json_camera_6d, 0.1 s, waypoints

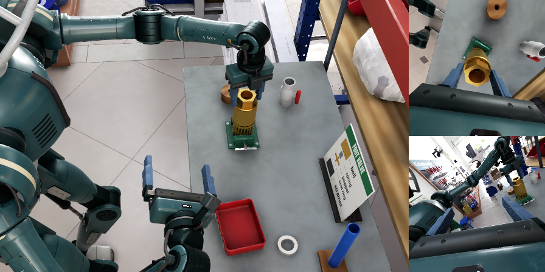R -52 62 906, -11 -74 66, 92 17 35, 110. L 111 -101 1227, -1 60 80, 94 -27 22, 61. Camera 1071, 1 -61 -79
{"right": {"position": [-0.052, 0.062, 0.906], "rotation": [0.378, -0.646, -0.663, 0.919, 0.174, 0.355], "gripper": 0.110}, "left": {"position": [0.111, -0.101, 1.227], "rotation": [-0.351, -0.748, 0.563, 0.936, -0.273, 0.221], "gripper": 0.061}}

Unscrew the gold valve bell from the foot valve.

{"right": {"position": [-0.053, 0.062, 0.906], "rotation": [0.378, -0.647, -0.663, 0.919, 0.173, 0.355], "gripper": 0.110}, "left": {"position": [0.111, -0.100, 1.225], "rotation": [0.495, -0.690, 0.528, 0.869, 0.402, -0.288], "gripper": 0.061}}
